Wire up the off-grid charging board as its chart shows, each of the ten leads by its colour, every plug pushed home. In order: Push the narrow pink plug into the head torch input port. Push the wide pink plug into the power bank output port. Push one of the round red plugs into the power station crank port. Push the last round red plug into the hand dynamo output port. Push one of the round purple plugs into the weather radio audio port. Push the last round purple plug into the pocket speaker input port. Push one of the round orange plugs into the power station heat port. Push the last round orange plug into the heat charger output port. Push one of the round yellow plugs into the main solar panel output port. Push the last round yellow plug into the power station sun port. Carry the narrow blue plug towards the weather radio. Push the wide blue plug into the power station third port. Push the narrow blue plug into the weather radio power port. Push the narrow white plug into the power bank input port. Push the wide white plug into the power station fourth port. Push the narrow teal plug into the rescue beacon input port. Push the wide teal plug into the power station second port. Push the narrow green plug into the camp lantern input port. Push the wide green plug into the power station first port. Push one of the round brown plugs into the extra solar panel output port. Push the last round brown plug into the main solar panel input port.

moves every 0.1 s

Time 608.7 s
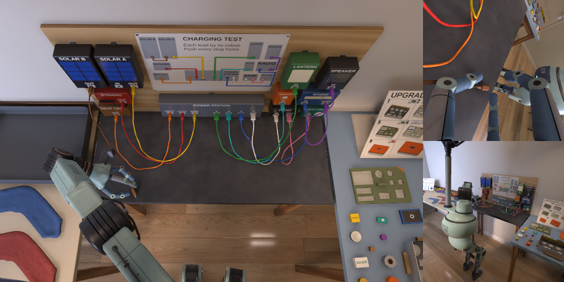C569 R430764309579558482508460409045t500469646i527515646m473515646e437690267

R500507495500505500500t500504499i495497499m505497499
R501509494500506500500t500502500i498499500m502499500
R501509494500506500500t500503499i497498499m503498499
R501508496500504500500t500499501i501501501m499501501
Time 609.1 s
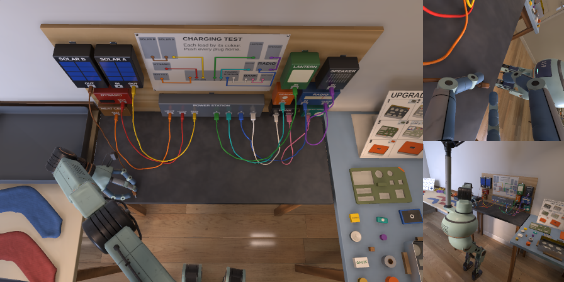C569 R430768306578558476501461408039t500472646i524514646m476514646e437693267

R502509497500503500500t500500501
R502509498m499501501
R501508500t500505500i495497500m505497500
R500505500t500512500i490494500m511494500
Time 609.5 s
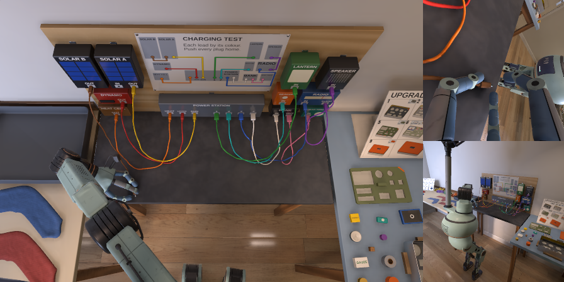C569 R431771306577558474498461408039t500473647i524514647m476514647e438697267

R500503500t500512500i489494500m511494500
R500502500t500513500i489494500m511493500
R501502500t500504498i496497498m505497498
R501502499t500509496i492495496m510493495
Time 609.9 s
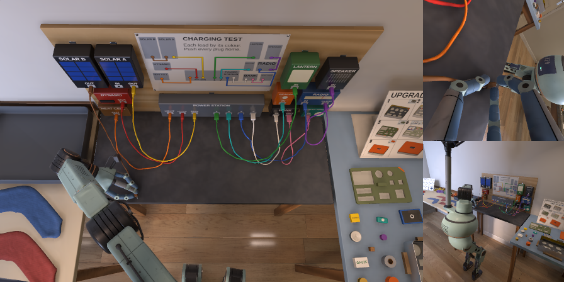C569 R431772306577558474498461408016t500483648i512507647m486511648e438697267

R500502499t500511495i490494495m513490493
R500502500
R500502500
R500503500i498499499
